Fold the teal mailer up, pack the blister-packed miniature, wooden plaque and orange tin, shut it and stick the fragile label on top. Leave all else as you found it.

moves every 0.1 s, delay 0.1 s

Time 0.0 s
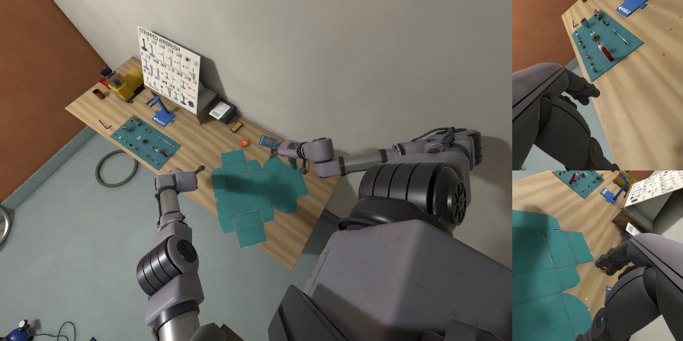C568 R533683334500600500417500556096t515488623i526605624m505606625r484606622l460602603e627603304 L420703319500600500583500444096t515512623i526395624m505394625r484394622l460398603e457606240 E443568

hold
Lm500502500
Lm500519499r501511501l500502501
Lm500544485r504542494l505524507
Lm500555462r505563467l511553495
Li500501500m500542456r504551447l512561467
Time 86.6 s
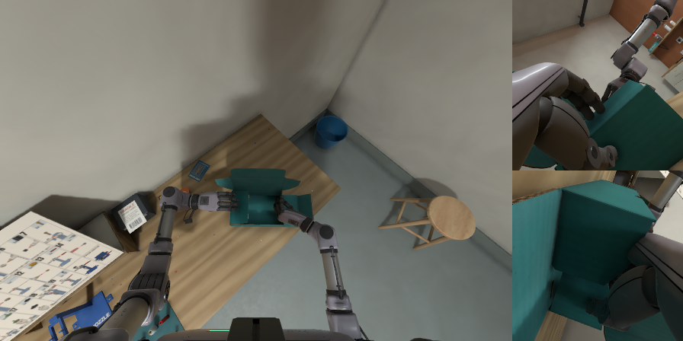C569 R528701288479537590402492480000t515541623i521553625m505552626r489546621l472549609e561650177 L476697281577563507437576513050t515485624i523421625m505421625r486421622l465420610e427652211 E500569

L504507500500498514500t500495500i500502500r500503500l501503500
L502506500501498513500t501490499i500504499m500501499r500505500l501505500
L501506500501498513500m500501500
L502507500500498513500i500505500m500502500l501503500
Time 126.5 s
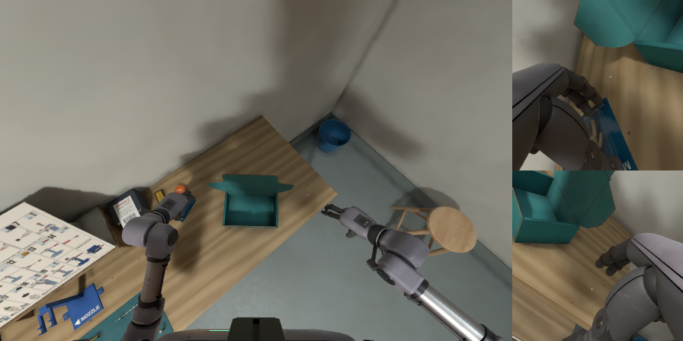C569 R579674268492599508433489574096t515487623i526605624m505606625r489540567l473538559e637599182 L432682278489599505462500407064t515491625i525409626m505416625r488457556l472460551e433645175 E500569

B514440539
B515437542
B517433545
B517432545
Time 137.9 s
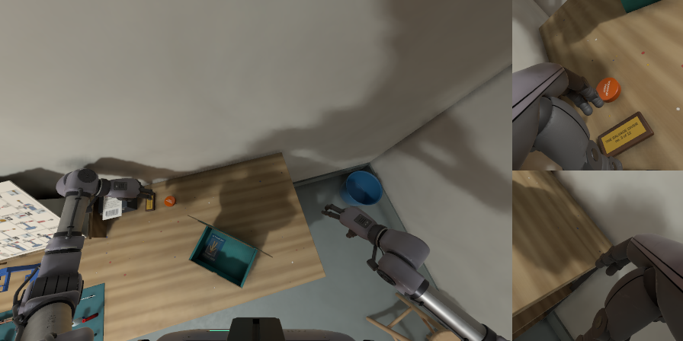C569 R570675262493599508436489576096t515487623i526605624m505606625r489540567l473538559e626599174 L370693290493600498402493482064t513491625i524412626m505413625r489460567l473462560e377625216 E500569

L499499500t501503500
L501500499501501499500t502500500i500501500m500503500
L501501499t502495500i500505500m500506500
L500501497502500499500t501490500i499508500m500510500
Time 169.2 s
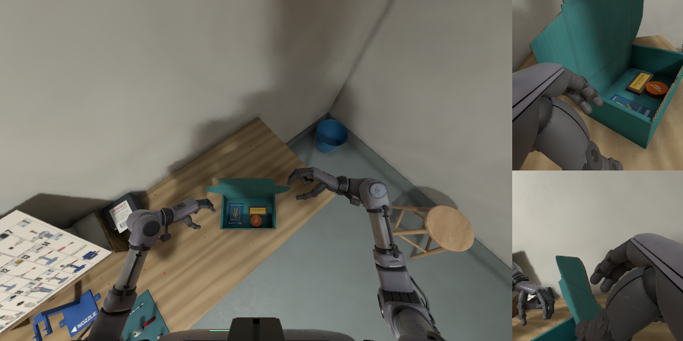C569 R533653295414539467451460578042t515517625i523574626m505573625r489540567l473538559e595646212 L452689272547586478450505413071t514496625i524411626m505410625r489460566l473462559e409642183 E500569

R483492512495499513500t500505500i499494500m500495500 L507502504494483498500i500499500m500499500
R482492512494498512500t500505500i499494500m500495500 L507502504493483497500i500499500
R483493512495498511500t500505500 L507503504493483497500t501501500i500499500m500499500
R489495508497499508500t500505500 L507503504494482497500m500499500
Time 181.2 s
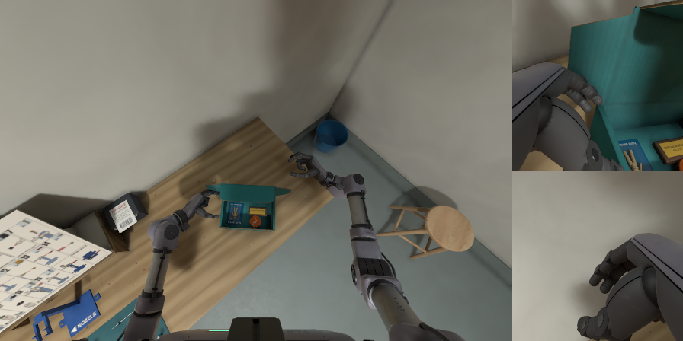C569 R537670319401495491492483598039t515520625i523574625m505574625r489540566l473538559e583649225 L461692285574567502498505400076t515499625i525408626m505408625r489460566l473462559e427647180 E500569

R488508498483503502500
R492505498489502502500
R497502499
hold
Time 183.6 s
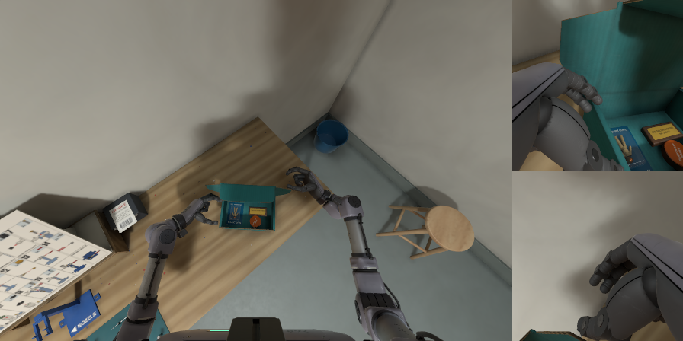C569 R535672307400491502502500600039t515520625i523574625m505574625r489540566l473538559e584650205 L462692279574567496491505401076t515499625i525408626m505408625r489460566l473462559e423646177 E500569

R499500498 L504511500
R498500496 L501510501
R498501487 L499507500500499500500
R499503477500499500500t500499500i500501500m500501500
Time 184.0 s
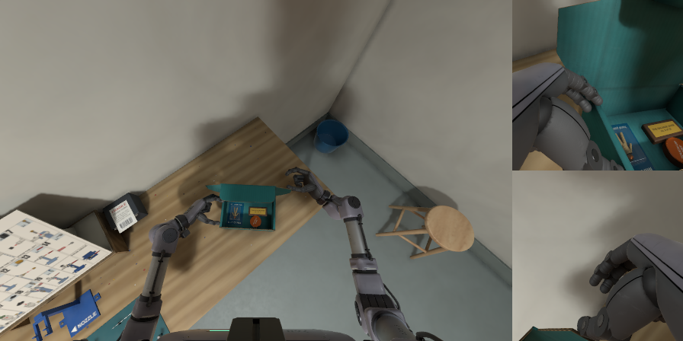C569 R535672305400491502502500600039t515520625i523574625m505574625r489540566l473538559e584650203 L463695280575566498491507401076t514499625i524410626m505408625r489460566l473462559e425646178 E500569

R498505473t499498500i500502500m500502500 Li500497500
R494507475t499498499i500501500m500501500
R491508480t499494499i500503500m500503500 Lt501500499i500497499
R488508484t499496500i500500499m500501500
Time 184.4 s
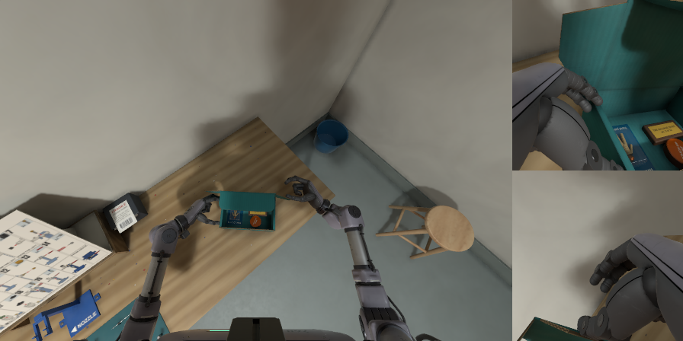C569 R533675294400491501501500600040t516521624i523576625m505576625r489540566l473538559e584649195 L463695279575566498491507401076t514499624i525409626m505408625r489460566l473462559e424646177 E500569

R485507488t499491500i500503500m500503500 Lt502500499i500497499
R482506492i500501500m500501500 Lt502499500i500497500
R480504498t498489500i500504500m500503500 Li500496500
R480502501t497494500i500499500m500499500 Lt502499501
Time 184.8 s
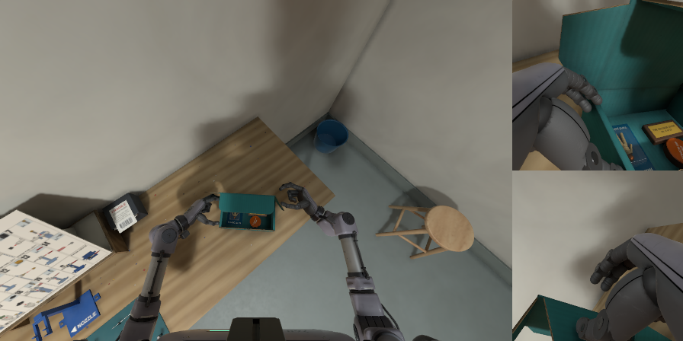C569 R527677291400491501501500600047t516516624i523578625m505578625r489540566l473538559e577651192 L463695279575566498490507401077t514499624i525408625m505408625r489460566l473462559e424646177 E500569

R483500504i500499500m500499500
R486498505t499501501m500498500 Lt503500501i500496500
R487498506t500506501i500497500m500497500
R488498506i500495500m500495500
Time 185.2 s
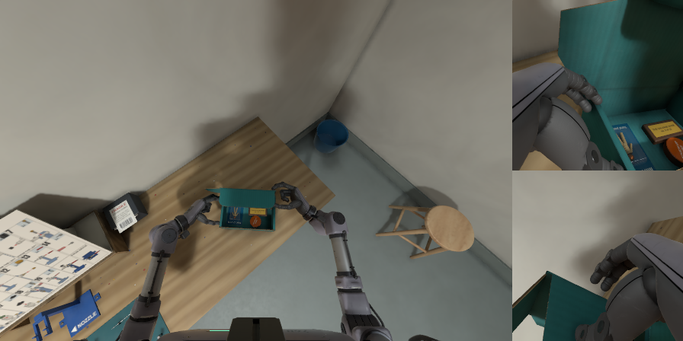C569 R519677293400491501501500600049t515513624i523577625m505577625r489540566l473538559e571652193 L463695279575566498491507401076t515499625i525408625m505408625r489460566l473462559e424646177 E500569

R490498505t500505500m500495500 Li500496500
R493499504t500505500i500495500m500495500
R495500504t500499500i500496500m500495500 Lt499500500
R495500504t500504499i500499500m500498499 Li500499501
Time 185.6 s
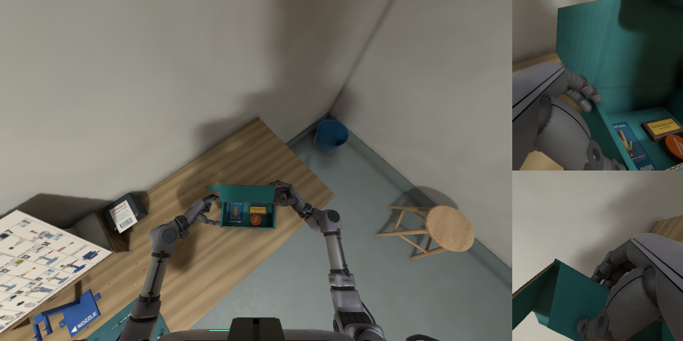C569 R516677295400491501501500600037t515519625i523571625m505570625r489540566l473538559e567653194 L463695279575566498491507401078t517499625i525405625m505408625r489460566l473462559e425646177 E500569

R495499504t500506499i500499500m500499499r500500498l500500499 Li500500501
R495499504t501509499i500497500m500497499r500500497l500500498
R496499504 Lt499500500i500501500
R497500503m500496500
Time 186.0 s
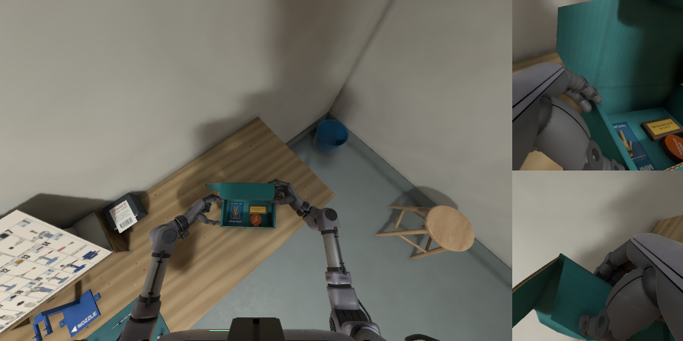C569 R514676296400491501501500600030t515524624i522569625m505568625r489540564l473538558e565653196 L463695279575566498491507401078t516499625i525405626m505408625r489460566l473462559e425646177 E500569

R497500502t500505499i500497499 Li500502500
R498500502t500505499i500497499m500497499 Li500502500
R498500503t500505499 L500505499
R498500502i500498500m500497500 Li500503500
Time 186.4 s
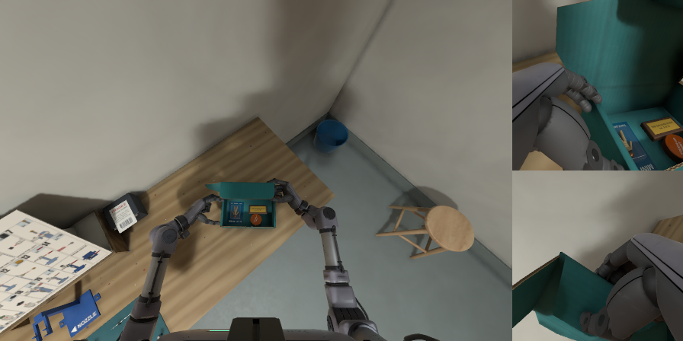C569 R514676297400491501501500600025t515525624i522566625m505566624r489540563l473538557e564653196 L462695279575566498492507401078t515499625i525406626m505408625r489460566l473462559e425646177 E500569

R498500501m500498500
Li500503500
Rt500506499i500497499m500497499l500500499 Li500504500
Rt500507499r500500499
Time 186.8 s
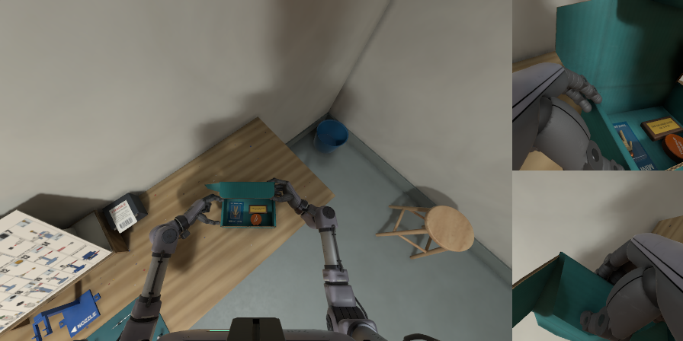C569 R513676298400492501501500600024t515526623i522566625m505565625r489540563l473538557e564653197 L463695280575566499492507401078t515499625i525406625m505408625r489460566l473462559e425646177 E500569

Rt500508499i500496500m500496499
Rt500508499i500496500m500495499r500501499 Li500505500
Rt501508498i500495499m500495498l500501499
Rt501510497i500494498m500493498 Li499505501
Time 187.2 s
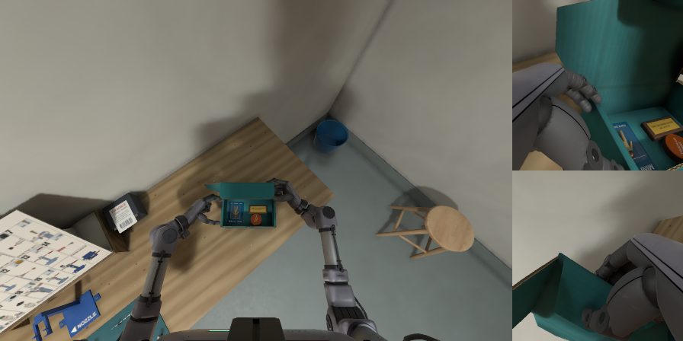C569 R513676298400492501501500600016t515531623i522562625m505562624r489541561l473538556e564653197 L463695280575566498492507401077t515499625i525406624m505408625r489460566l473462559e425646177 E500569

Rt501510497i500494498m500493498
Rt501509498i500494499r500500499l500500499 Li499506501
Rt501509498i500495499m500494498
Rt501509498i500495499m500493498 Li499506501
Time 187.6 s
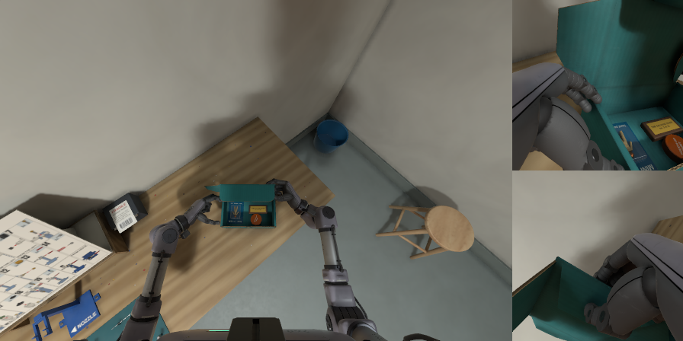C569 R513676298400492501501500600007t515536622i521558624m505559623r488541561l473539555e564653197 L463695280575566498492507401077t515499625i525406625m505408625r489460566l473462559e425646177 E500569

Rt501510497i500494499m500492498l500500499
Rt501510496i500494498m500492497r500500499 Li499506501
Rt501512496i499493498m500491497
Rt502514495i499493498m500491496 Li499507501
Rt502515495i499492498m500490496r500501499l500501499
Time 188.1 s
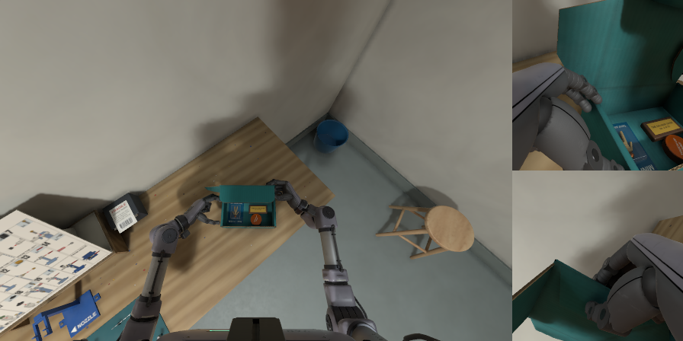C569 R513676298400491501501500600002t515538622i521555624m505556624r488542559l473539553e564653197 L463695280575566499492507401077t515499625i525407625m505408625r489460566l473462559e425646177 E500569

Rt501508497i500496499m500495498
Rt500500499i500500499m500501500r500500501l500500501
Rt500499500i500501500r500499501l500499501
Ri500501500m500501500
Rt500499500i500501500m500501500
Ri500502500m500501500
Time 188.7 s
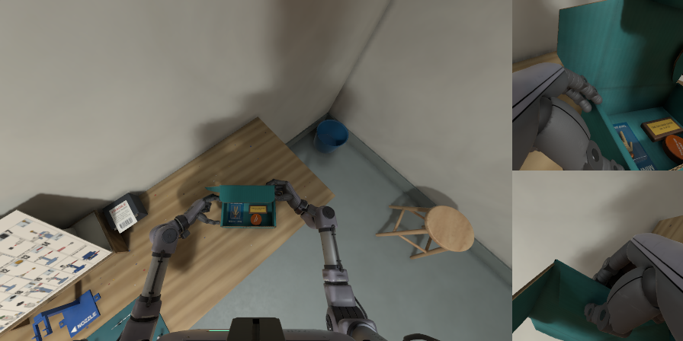C569 R513676298400491501501500600008t515535623i521558624m505559624r488541560l473538554e564653197 L463695280575566499492507401077t515499625i525407625m505408625r489460566l473462559e425646177 E500569

Rt500499499i500502499m500502499 Li499507501
hold
R502500498t500499499i500502499m500502499
R506500495t501493501i501508501m500509501r500500502l500500502
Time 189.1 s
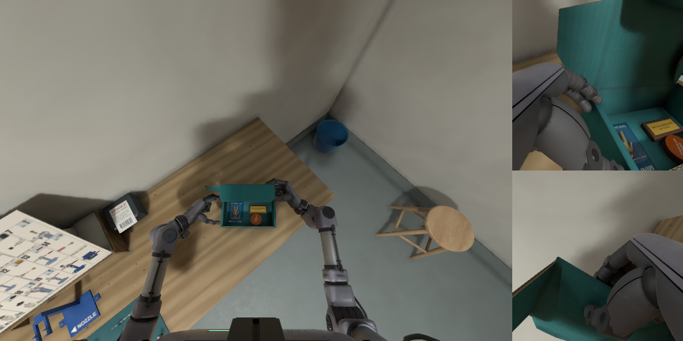C569 R514676297400491501501500600014t514532622i522561624m505562623r488541560l473538554e564653196 L463695280575566499492507401077t515499625i525407626m505408625r489460566l473462559e425646177 E500569

R510500494t501493502i501508501m500507501r500499503 Li499508500
R511501495t501488502i501511501m500510501r500499504l500499503
R511500497t501485501i501510501m500509501r500499504l500499503
R510500497t501485501r500500503
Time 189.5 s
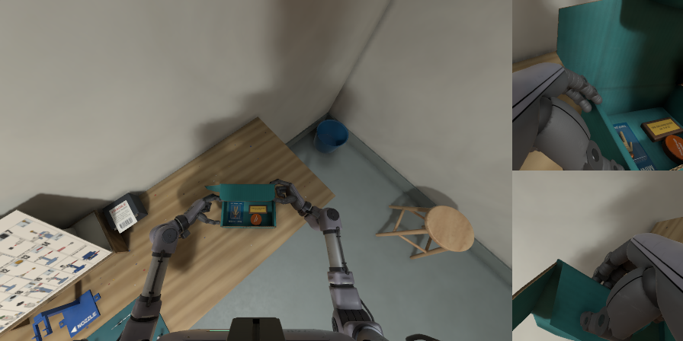C569 R518676296400491501501500600041t516518624i523574625m505574625r489540565l473537558e569653195 L463695280575566499492507401077t515499625i525407625m505408625r489460566l473462559e425646177 E500569

R511500498t500490500l500500502 L495500497497500500500i500503500m500501500
R513501500t499500500 L487489498497500498500t500496500i500504500m500503500r500500499
R514501501t499504500 L476484503497499494500t501486501i499507501m500508500r500500498l500500498
R514500502t500505500 L464487511497498489500t501472498i499513500m500514498r500500497
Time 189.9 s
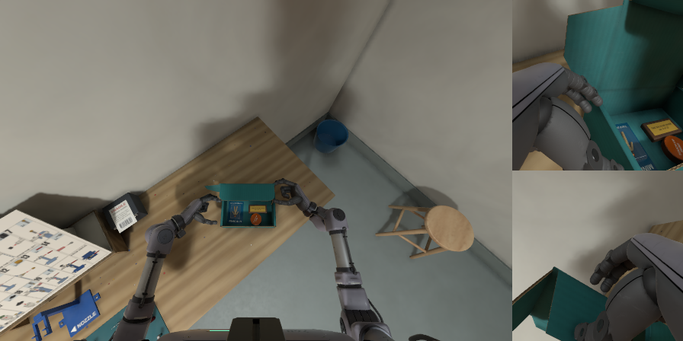C569 R524676296400492501501500600046t515515624i523576625m505576625r489540566l473538559e574652195 L456691280579561497493505400063t515491625i524413626m505413625r489460565l473462558e416643178 E500569

R516500501501500496500t500501500i500503500m500503500 L458491519497497486500t501473497i499514500m500514498r500500497l500500497
R517500499502500489500t500499500 L460491527497497485500t499508499i500499499m500499500r500500502l500500502
R517502494503499484500t500497500i500504500m500504500 L468487537497497483500t499516501i500496500m500496502
R514504489503499482500t500496500i500504500m500504500 L479483545497498482500t499510501i500501500m500501502
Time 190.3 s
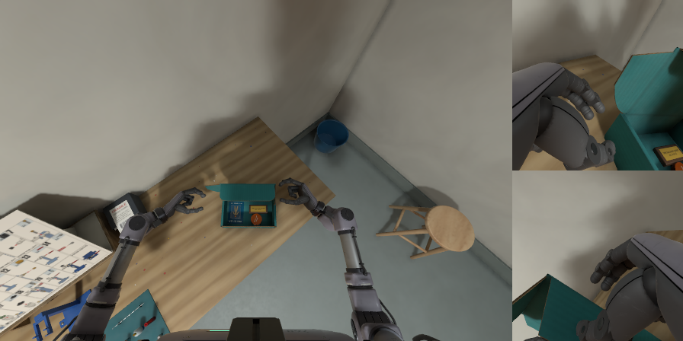C569 R531677294400508500500496600050t515514624i523580625m505579625r489540566l473538559e581650194 L441685293591541498498502400056t515488625i524418625m505417625r489460565l473462559e397637192 E500569

R508507483502499482500t500497500i500502500 L492481547498499482500t500501500i500502500m500502501
R503509480501499482500t500495500i500504500m500505500 L506481544499499481500m500502500
R498511479501500482500t500498500i500502500m500502500 L516483534499500481500t500497500i500501500m500502500
R494512479501500481500t500495500i500505500m500505500 L523485523499501481500t500496500i500502500m500503499
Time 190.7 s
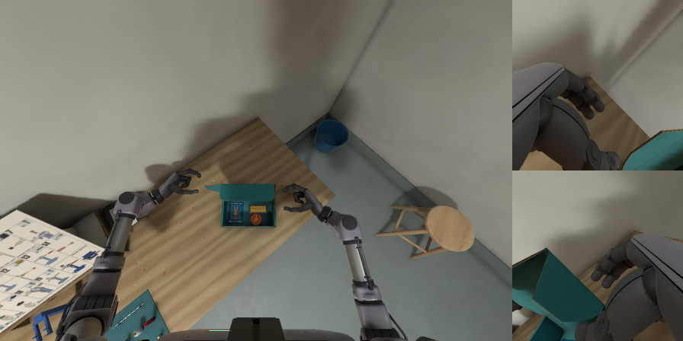C569 R532682287405532500498495600058t515510624i524583625m505584625r489540566l473538559e581648184 L443677309598518498498500400051t515486625i523420625m505420626r489460566l473462560e402642210 E500569

R490514481501500481500t500498500i500502500m500501500 L525488510499501481500t501487498i499507499m500507498r500500498l500500498
R489515485501500481500t500495500i500505500m500505500 L526491500499501482500t500498500i500502500m500503500r500501500l500501500
R488515489500500481500t500498500i500502500m500502500 L521494496500501486500t500498500i500502500m500501500l500501500
R488514492500500481500t500495500i500505500m500505500 L510497497t501488498i500506499m500506499r500500499l500500499
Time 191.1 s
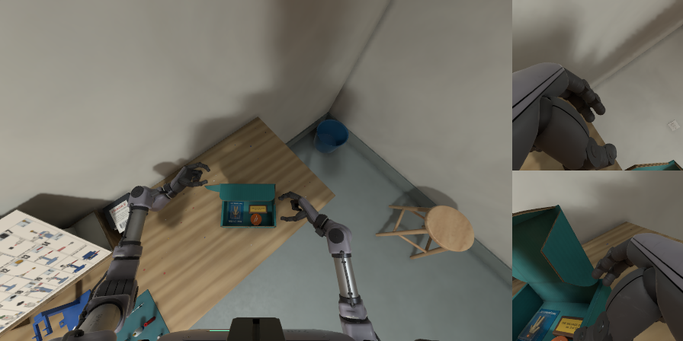C569 R528690280420559500497495600067t515506624i524588625m505588625r489540566l473538559e565648176 L454672311600491496496500400040t515480624i523425625m505425625r489460566l473463559e410646214 E500569

R490511496500500486500t500495500i500505500m500505500 L501499499500500498500t500501500i500501500m500501500r500500501l500499500
R495505498500500493500 L499500500
Lm500497501r500500501l500500501
hold
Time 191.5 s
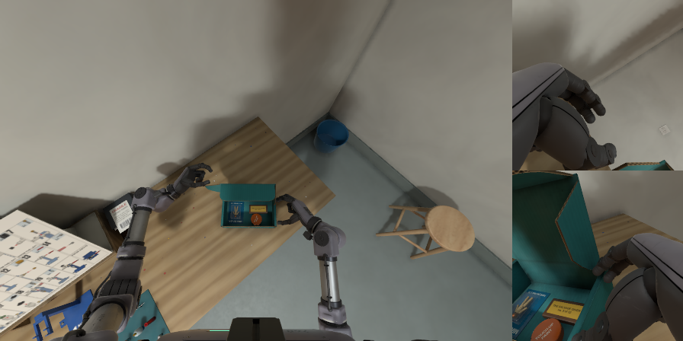C569 R527692279426567501496495600076t515502624i525592625m505592625r489540566l473538559e555648175 L454672311599491496496500400040t515480624i523426625m505426625r489460566l473462559e411646214 E500569

hold
R497505500 L500500499
R496510499 L500500497
R496512499 L500500495
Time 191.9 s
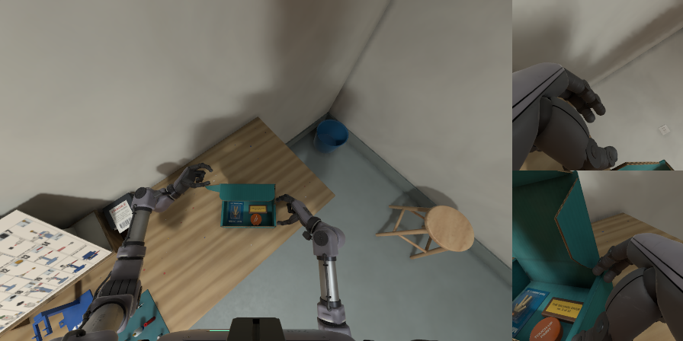C569 R525694279426567500496495600076t515501624i525592625m505593625r489540566l473538559e554648175 L454672310600491496496500400040t515481624i523426625m505426625r489460566l473462559e410646213 E500569

R499511499 L500501493
R500507500 L500502485
L501503477t500502500i500499500m500498500
Ri500502500 L502505474
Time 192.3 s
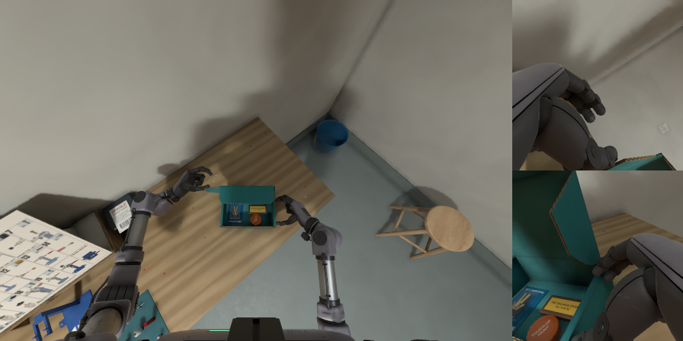C569 R525695279425566502496493600076t514501624i525591625m505593625r489540566l473538559e555648175 L454673304600491496496500400040t515480624i523425625m505425625r489460566l473462559e409646207 E500569

Rt501500500i500502500 L504507476t500503500i500498500
Ri500502500 L507507479t499506500i500497500m500497500
L510508483i500498500m500499500
Ri500503500 L514507488t498510500i500496500m500496500
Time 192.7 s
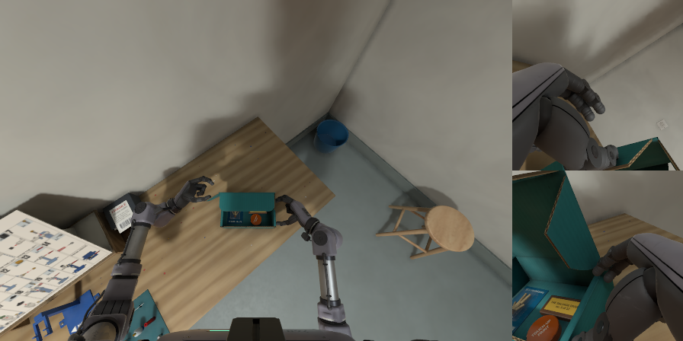C569 R525695279425566502496493600076t514501624i525591625m505593625r489540566l473538559e555648175 L457675295600491496496500400044t516481624i523423625m505422625r489460566l473462559e409645200 E500569

L517506492t498508501i500499500m500499500
Rt502500500 L520505496t498509500i500498500m500497500
L520502500t498502500i500502500m500502500
Ri500503500 L518500503t499494500
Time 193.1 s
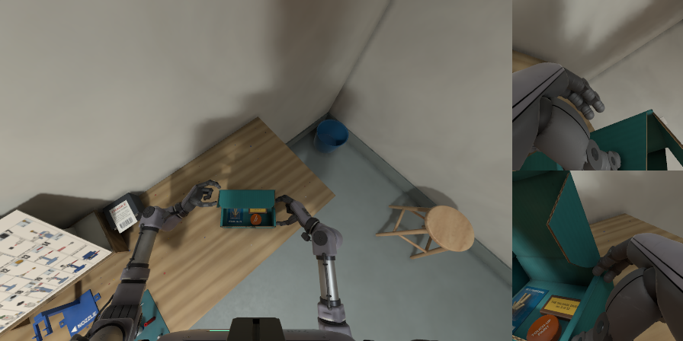C569 R525695279425566502496492600076t514501624i525592626m505593625r489540566l473538559e555648175 L465677293599491496496500400053t515488624i523421625m505420625r489460566l473462559e415648198 E500569

L514498504t500485499i500505500m500506499r500500498l500500498
L513497506t502475496i499510499m500510498r500500497
L513497506t502474494i499512498m500512497r500500497l500500497
Ri500503499 L511498505t503470489i499515496m500514495r500500497
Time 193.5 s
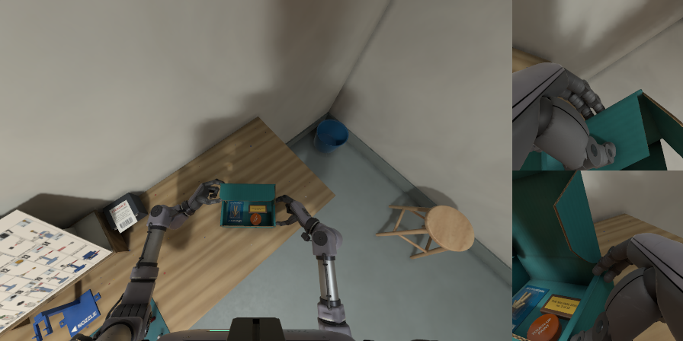C569 R525695279425566502496492600076t516501624i525592626m505593625r489540566l473538559e555648175 L471676296600491496496500400019t516465621i522431624m505431623r489460563l473462557e420650199 E500569

L507500503t502480493m500510497r500500497l500500498
L505500503t501484494i499513497m500513497r500500497l500500498
R499505499497500499500 L506500503t501490497i499512498m500511498r500500497l500500498
L507500503t501489496m500510498r500499497l500499498
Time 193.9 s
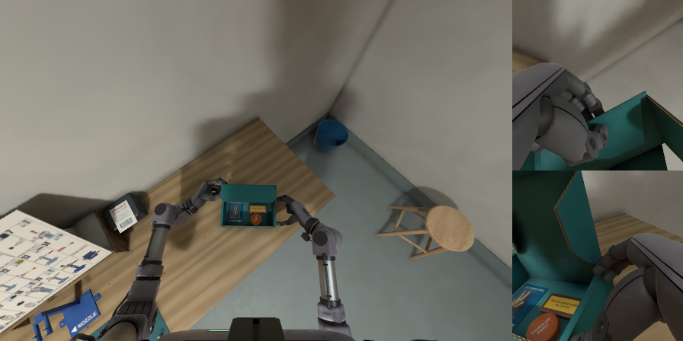C569 R525695279425566502496493600077t515501624i525592625m505593625r489540566l473538559e555648175 L472676297600491496496501400001t517456619i522440622m505439621r489460560l473462555e422650200 E500569

Rt500500501 L507500502t501486495i499510498m500510498l500499498
Ri500502501 L506501502t501487495i499508498m500508498r500499498l500499498
L506502501t501484493i499510497m500510497r500499498l500499498
Rt500501500 L507502501t501483492
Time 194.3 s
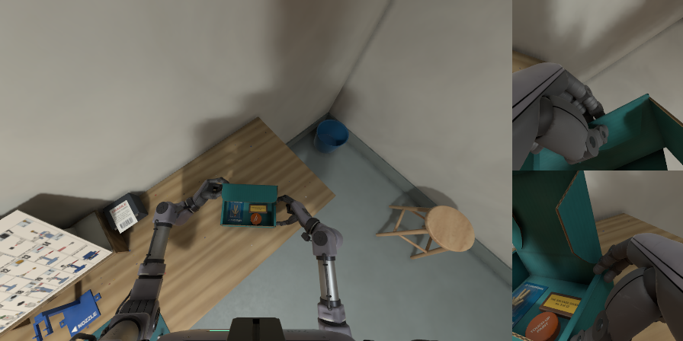C569 R526695279425566502496493600078t515501625i525594625m505593625r489540566l473538559e555648175 L473676299600491497497501400000t517456620i522441623m505441622r488459557l473461552e423651201 E500569

Rt500502500i500497500m500498500 L507502500i499511496m500511496r500499499l500499499
Rt500509500i499493500m500494500r500500498l500500498 L507503500t501482492r500499500l500499499
Rt500517501i499489501m500490500r500500497 L507503500t501481491i499514495m500513495r500499500
Rt499498499i500499500m500501500r500500501l500500501
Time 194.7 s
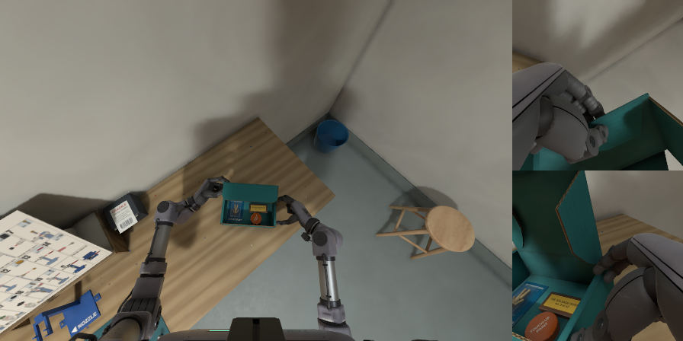C569 R526695280425567503497492600067t515509625i525592625m505590625r489540564l473538558e555648175 L474676300600491497497501400000t517455620i522441623m505441622r488457556l472460551e424651202 E500569

Rm500504501
Rt500489499i500503500
Rm500506502
Rm500506502
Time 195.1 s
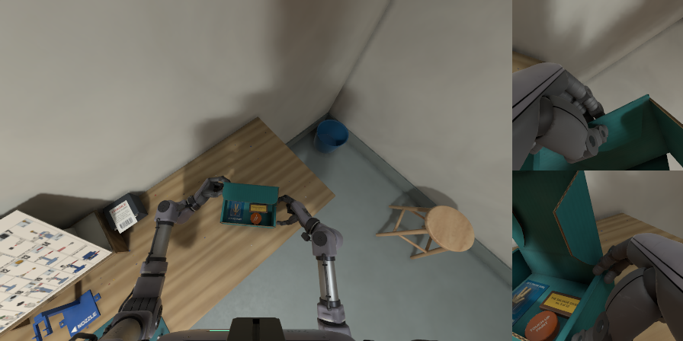C569 R526696279426567503497493600075t515501625i525593626m505590624r489540566l473538560e555648175 L474676300600491497497501400000t516455620i521442624m505441623r488457556l472460551e424651202 E500569

hold
Rm500507503 Lt501485493i499510496m500511496
Lt500495498i500503499m500504499
Rm500508503 Lt500501500i500499500m500499500
hold
Rm500509503 Lt500501500
Li500500499m500500499
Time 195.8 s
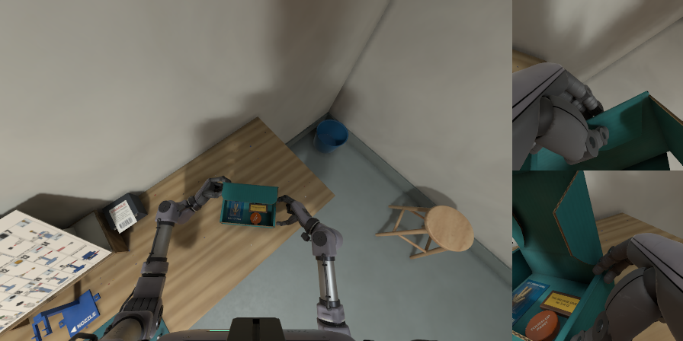C569 R526695279426567502497493600076t515501625i525593626m505591624r489540566l473538560e554648175 L475676300600491497497501400004t516458620i522439624m505438623r488457556l472460551e425651202 E500569

Rm500509503 L499500499t500501500i500499500m500499500
Rm500510503 L495500497t500507501i501495500m500495500r500501502l500501501
L491500495t500510502i500496501m500496501r500501504l500501503
Ri500499499m500511502 L488500495t500516503i501492501m500493501r500501505l500501504
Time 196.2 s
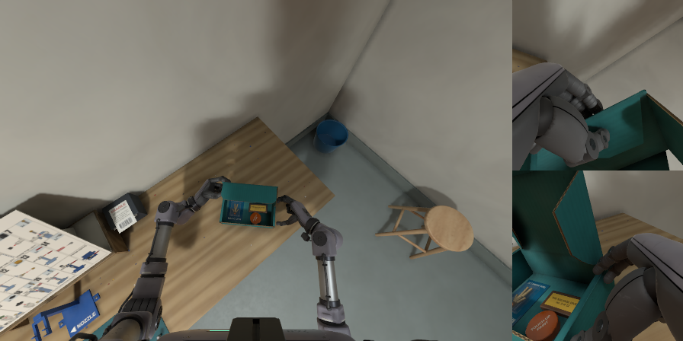C569 R525696279426567502496493600080t515501625i525597625m505596627r489540566l473538560e554648175 L473676298600491496496500400018t516466622i522434625m505433624r488458559l473461553e423651201 E500569

Ri500496500 L488500497t499520503i501488501m500489501r500501505l500501505
Ri499494500m500505499 L489500498t499523501i501486500m500487500r500501505l500501505
Ri499493501m500504499 L489500498t499515500i501493500m500493500r500501504l500501504
Ri499492501m500503499 L487500500t500503500i500499500m500499500r500501503
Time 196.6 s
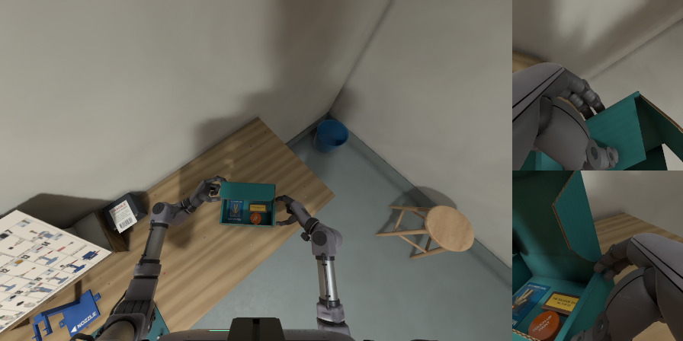C569 R525696279425567502496493600081t515501625i525596624m505598627r489540566l473538560e554648175 L468676297600491496496500400053t515489624i523421625m505421625r489460565l473462558e419650200 E500569

Ri499492501m500501499 L486501502t500496500i500503500m500503500
Ri499492501m500498499 L485500502t500494500l500500501
Ri499491501m500495499 L486499502499500501500t500499500i500499500m500499500
Rm500495500 L493495502496502506500
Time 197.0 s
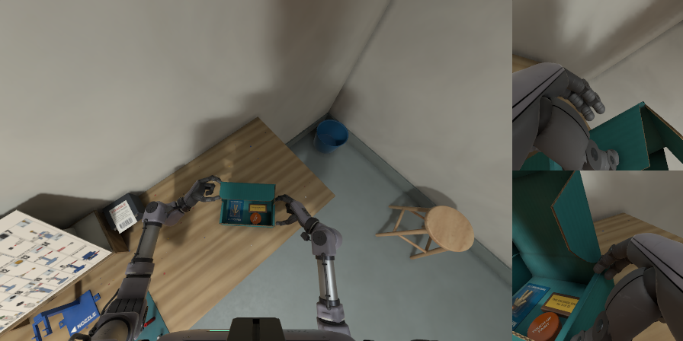C569 R525696279425566502496493600080t515501625i525595625m505596625r489540566l473538560e554648175 L463676299600492496496499400047t515484624i523423625m505422625r489460566l473462559e415648202 E500569

Ri499490502m500496500 L500489503492505512500t500502500i500497500m500497500
L502486504490507514500
L501485504490506514500t500502500i500498500
Ri499490501 L501485503490506513500i500498500m500498500
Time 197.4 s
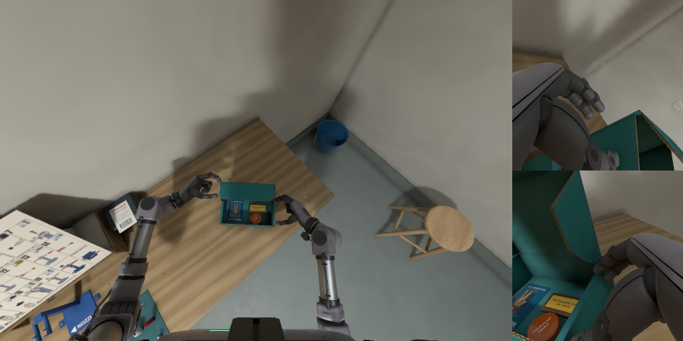C569 R525695279425566502497493600078t515501625i525594626m505593625r489540566l473538560e554648175 L463670300598511487489484402051t515486624i523420625m505420625r489460566l473462559e412647201 E500569

Ri499490501 L501485503489507513500t500502500
R499505497 L501486503488508513500t500502500i500498500
Ri499489501 L502487503488508513500
L503488502488507512500t500502500i500498500m500498500
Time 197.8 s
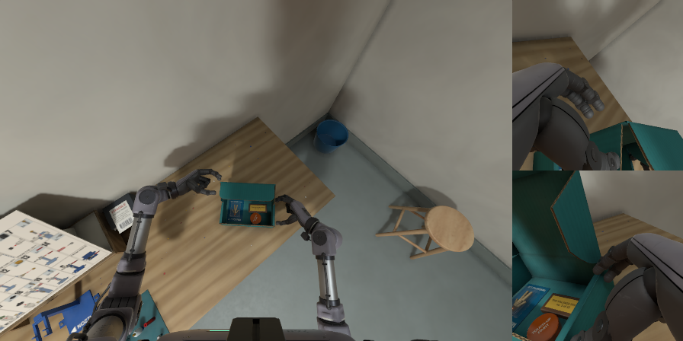C569 R525695280425566502497493600077t515501625i525594626m505593625r489540566l473538560e554648175 L464665301593526473483464408055t515488624i524418625m505419625r489460566l473462559e413647207 E500569

Ri499489500 L504488501488507512500
L504489501488508512500t500502500i500498500
Ri499489500 L505490501488508512500i500499500
L507492501488508512500t500502500i500498500m500498500
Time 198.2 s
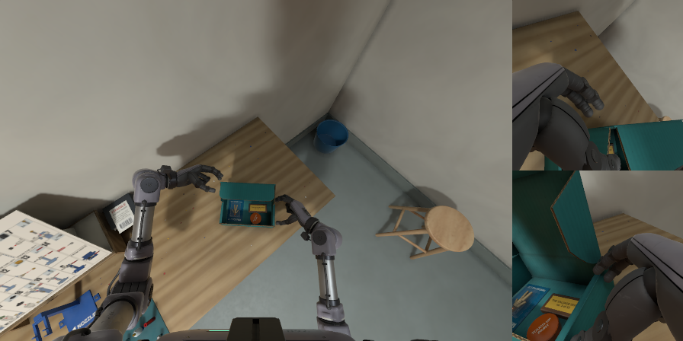C569 R525695280425566502497493600077t515501625i525593625m505593625r489540566l473538560e554648175 L465661301585534460482448417058t515490624i524417625m505417625r489460566l473462559e419649218 E500569

Ri499489501 L507493500488508511500
L505495500492505507500
Ri499488501
L500501498500501500500
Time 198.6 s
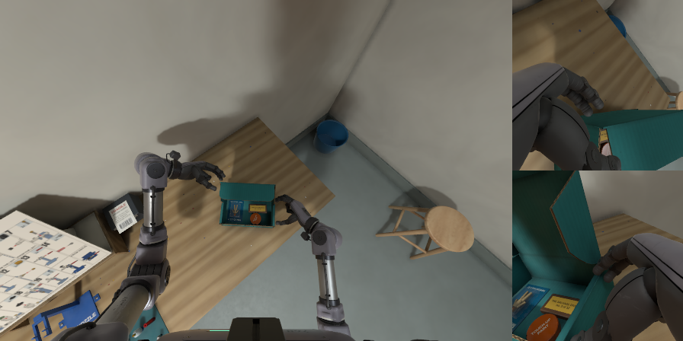C569 R525695280425566502496493600077t515501625i525593625m505593625r489540566l473538560e554648175 L467659301578538450482437425061t515491624i524415625m505415625r489460566l473462559e427650226 E500569

hold
hold
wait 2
L500500498
Ri499488501
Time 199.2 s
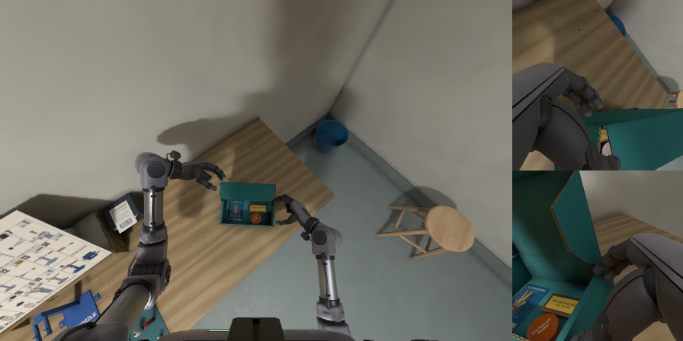C569 R525695280425566502496493600077t515501625i525593625m505593625r489540566l473538560e554648175 L467659301578537450482437424061t515491624i524415625m505415625r489460566l473462559e427650226 E500569

L500501498
hold
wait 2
Ri499487501 L507500496500499500500t500498500i500501500
Ri499487500 L513500494501497500500t501493500i500503500m500502500l500500499
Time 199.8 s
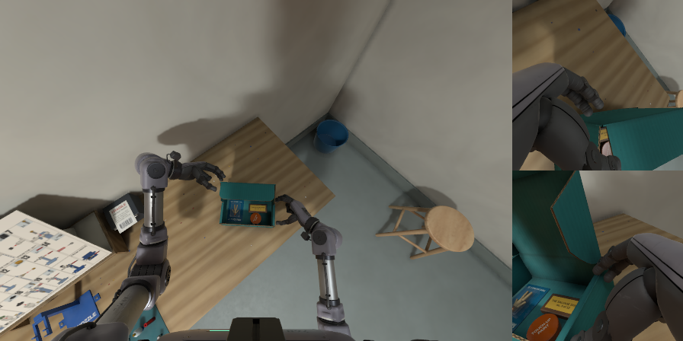C569 R525695280425566502497493600077t515501625i525592626m505593625r489540566l473538560e554648175 L468659300578538450482437424061t515491624i524415625m505415625r489460566l473462559e428650226 E500569

L517501493501497500500t500497500i500502500m500501500l500501500
L515501492502497500500t500497500i500504500m500504500
L509502489508498499500i500504500m500504500l500500501
Ri499490501 L503504485515500499500t500498500m500504500
